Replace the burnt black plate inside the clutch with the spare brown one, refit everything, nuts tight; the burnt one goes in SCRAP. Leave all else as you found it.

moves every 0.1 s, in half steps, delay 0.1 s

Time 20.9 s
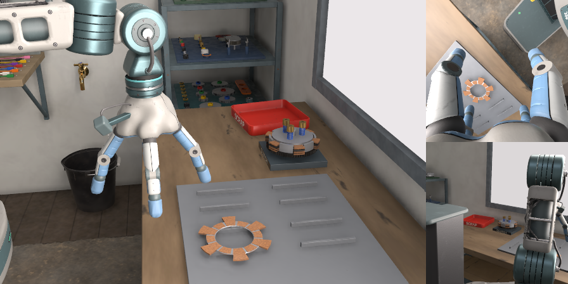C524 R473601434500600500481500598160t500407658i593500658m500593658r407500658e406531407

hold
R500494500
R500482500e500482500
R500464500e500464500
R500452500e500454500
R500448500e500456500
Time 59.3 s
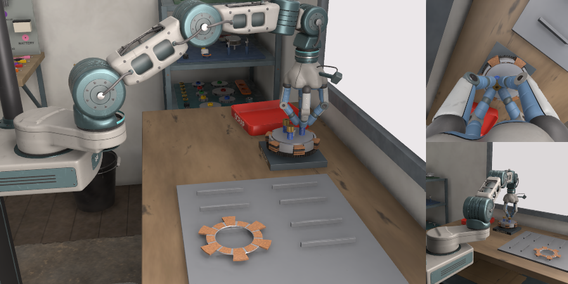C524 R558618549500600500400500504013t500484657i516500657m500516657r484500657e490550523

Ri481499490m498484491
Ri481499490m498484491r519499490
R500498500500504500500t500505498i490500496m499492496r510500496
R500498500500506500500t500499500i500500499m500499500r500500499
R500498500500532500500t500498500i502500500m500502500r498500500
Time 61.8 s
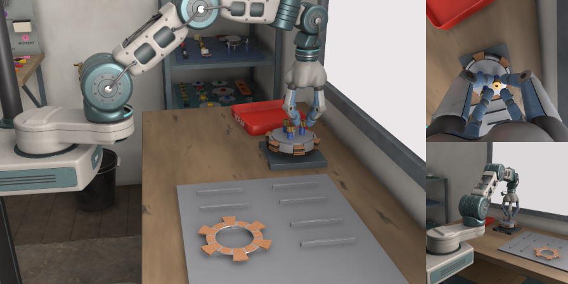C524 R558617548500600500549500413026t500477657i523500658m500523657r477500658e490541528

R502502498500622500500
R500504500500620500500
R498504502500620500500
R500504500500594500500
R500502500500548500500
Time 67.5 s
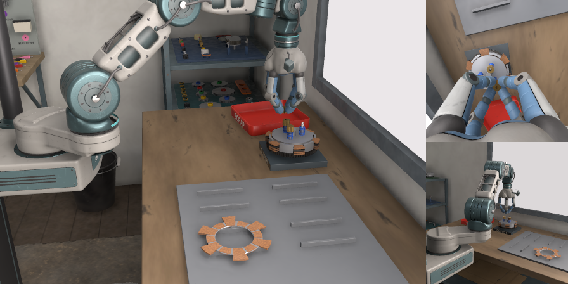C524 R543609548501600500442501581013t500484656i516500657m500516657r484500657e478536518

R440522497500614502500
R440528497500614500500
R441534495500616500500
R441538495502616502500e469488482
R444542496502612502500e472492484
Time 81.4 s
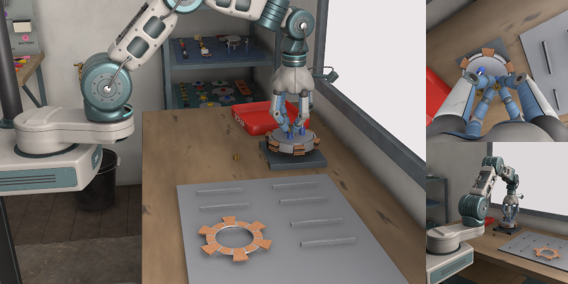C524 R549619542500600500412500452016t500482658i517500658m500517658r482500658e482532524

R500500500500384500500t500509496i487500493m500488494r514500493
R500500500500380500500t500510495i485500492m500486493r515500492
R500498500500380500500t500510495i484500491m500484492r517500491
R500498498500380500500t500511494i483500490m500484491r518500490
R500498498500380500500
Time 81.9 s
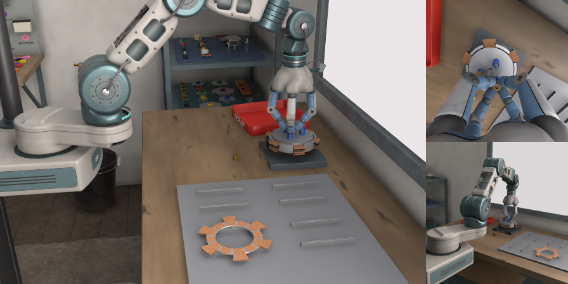C524 R549619542500600500493500400013t500484657i516500657m500516657r483500657e483533522

R500498498500382500500e501508487
R500498498500382500500
R500498498500380500500
R500498498500380500500
R500498498500380500500
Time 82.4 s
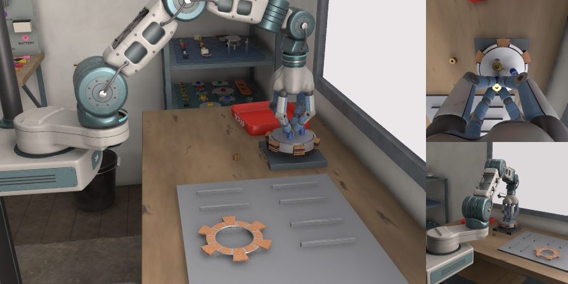C524 R549619542500600500586500449013t500484657i516500657m500516657r483500657e483535520

R500498498500382500500
R500498498500382500500e500510490
R500498498500380500500
R502498498500380500500
R502498500500380500500
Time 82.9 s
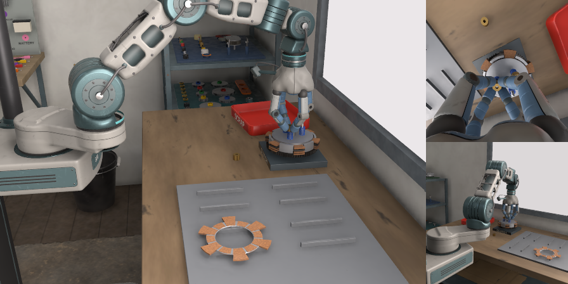C524 R549619542500600500585500553013t500484657i516500657m500516657r484500657e483537518

R502498500500380500500
R502498500500382498500
R502498500500382498500
R502498500500380500500e499512494
R502498500500380500500
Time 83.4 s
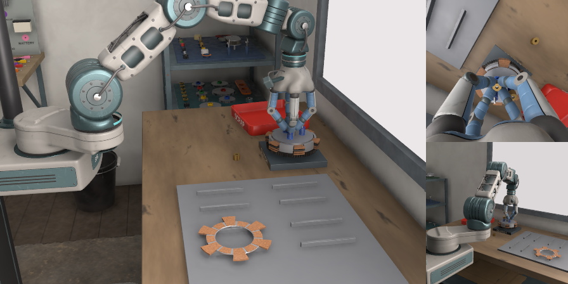C524 R549619542500600500491500600013t500484657i516500657m500516657r484500657e483538517

R500498500500380498500
R500498500500388498500
R500498500500430500500
R500498500500474500500
Rt500509496i486499492m500486493r515499492
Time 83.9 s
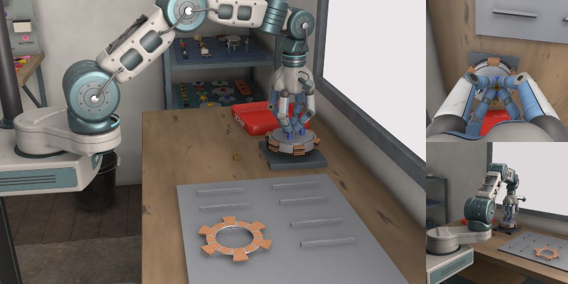C524 R549619542500600500413500550013t500484656i515500657m500516657r483500657e483540516

Rt500507497i488499494m500489495r512499494
Rt500505498i491499496m500492496r509499496
R500498500500504500500t500502499i497500499m500497499r503500499
R500498500500514500500t500499500i501500500m500501500r499500500
R500496500500554500500t500497500i503500500m500503500r497500500
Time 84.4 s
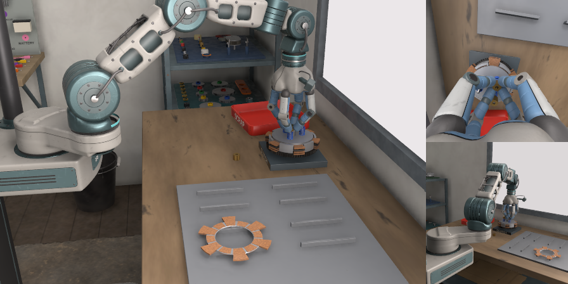C524 R549619542500600500414500550015t500483657i516500657m500517657r482500658e482540517

R500496500500596500500t500496499i504500499m500504499r496500499
R500496500500618500500e500500500
R500496500500622500500t500498500i503500500m500502500
R500498498500622500500t500498501
R500500500500620500500i502500501m500501501r499500501
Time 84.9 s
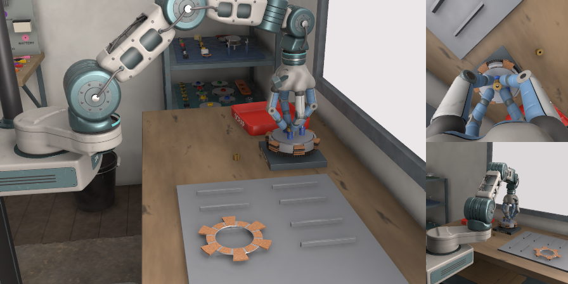C524 R549618541501600500488500599023t500479657i521500657m500521657r478500657e482539517

R500500502500620502500m500501501
R500498500502622500500t500499500
R500500500502622500500i501500500
R500500500500620500500
R500500500500620500500
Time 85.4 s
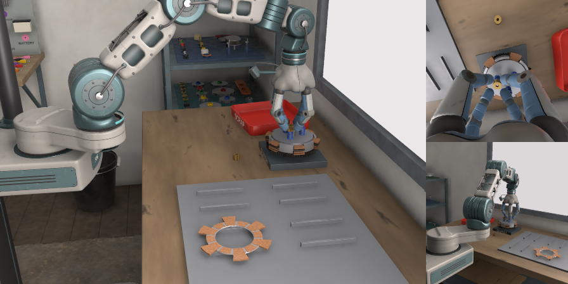C524 R549618542500600500584500555026t500477657i523500658m500523658r477500658e482536518

R500500500500622500500e500498502
R500500498500622500500
R500500500500620500500
R498500502502620500500
R500498500502622500500
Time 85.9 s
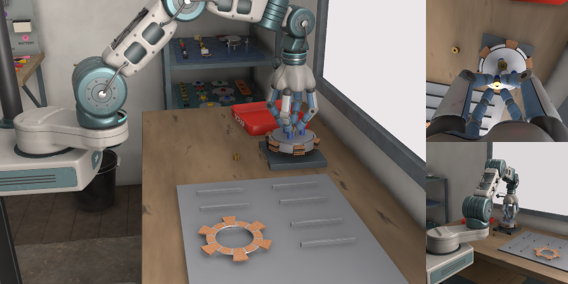C524 R549618542500600500586500449026t500477657i523500657m500523658r477500658e482535520

R500498498500622500500
R500500500500620500500
R500500500500620500500e501498504
R502500498500622500500
R500502500500622500500
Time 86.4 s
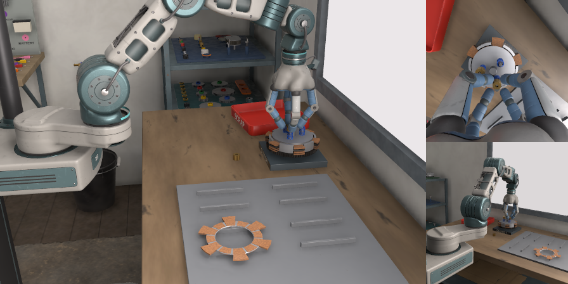C524 R549618541500600500492500400026t500477657i523500657m500523658r477500658e482533522

R498504502500622500500
R500504500500620500500
R500504498500612500500
R500502500500572500500
hold
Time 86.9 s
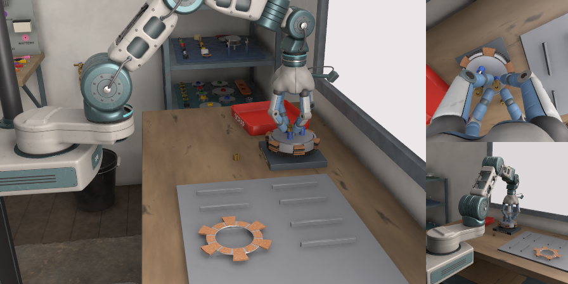C524 R549619542500600500409500458026t500477657i523500658m500523658r477500658e482532524

R500500500500504500500
hold
hold
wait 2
R500500500500496500500t500509500i495500500m500494500r506500500
R500500500500494500500
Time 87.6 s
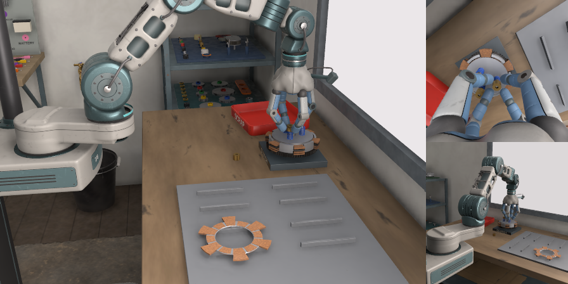C524 R549619542500600500407500462026t500477657i523500658m500523658r477500658e482532525

R500500500500492500500t500505500i495500500m500494500r506500500
R500500500500492500500t500499500i495500500m500495500r505500500
R500500498500490500500t500502499i499500499m500498499r502500499
R500500500500480500500t500507497i493500496m500492495r509500495
R500500500500442500500t500512495i487500493m500485492r515500492
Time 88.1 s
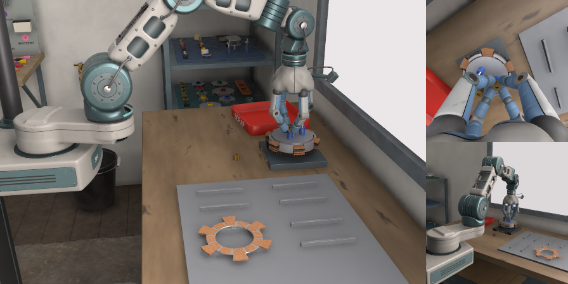C524 R549619542500600500410500456016t500482658i518500658m500518659r482500659e482532525

R500500498500404500500t500514493i483500490m500481489r519500489e501506487
R500500498500386500500i483500491
R500498498500382500500t500512494
R500498498500380500500i484500492m500482490
R500498498500380500500
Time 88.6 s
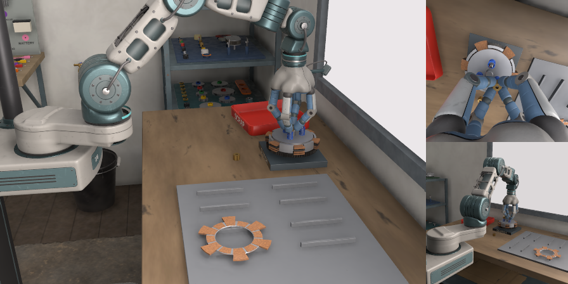C524 R549619542500600500471500404013t500484657i516500656m500517657r484500657e483533523

R500498498500380500500
R500498498500380500500e499510486
R502498498500382500500
R502498498500382500500
R502498500500380500500
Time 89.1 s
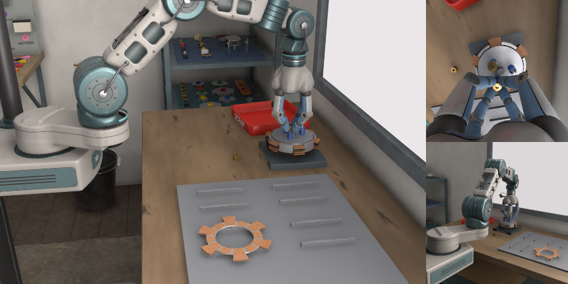C524 R549619542500600500573500431013t500484657i516500657m500517657r484500657e483535520

R502498500500380500500
R502498500500380500500
R502498500500382500500
R502498500500382500500
R500498500500380500500e498510490
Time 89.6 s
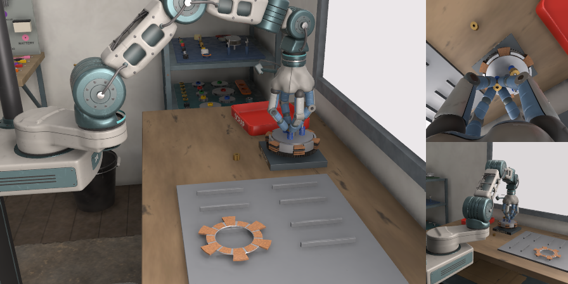C524 R549619542500600500594500533013t500484657i516500657m500517657r484500657e483536519

R500498500500380500500
R500498500500380500500
R500498500500380500500
R500498500500380500500
R500498500500380500500
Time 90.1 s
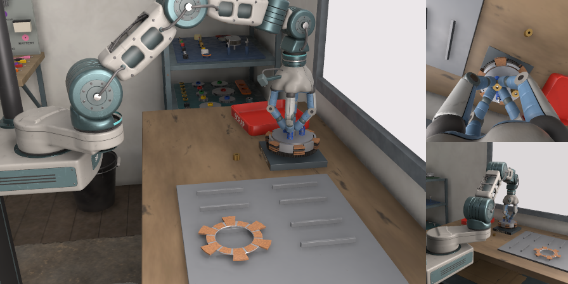C524 R549619542500600500513500599013t500484657i516500657m500517657r484500657e483538517

R500498500500382500500
R500498500500382500500e499512494
R500498500500388498500
R500498500500428498500
R500498500500474500500
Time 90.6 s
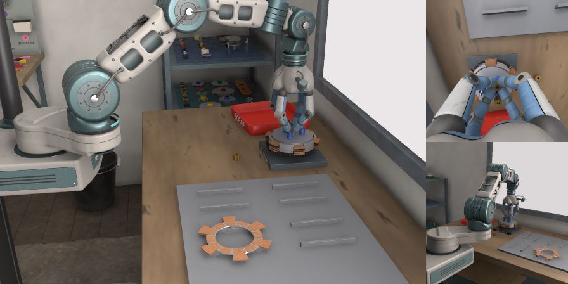C524 R549619542500600500419500558013t500485657i516500657m500517657r484500657e483540517

Rt500510495i487499493m500484492r515499492
Rt500509496i489499495m500487494r512499494
Rt500507497i492499496m500490495r509499495
R500498500500504500500t500502499i497500499m500496499r503500499
R500498500500514500500t500499500i501500500m500501500r499500500
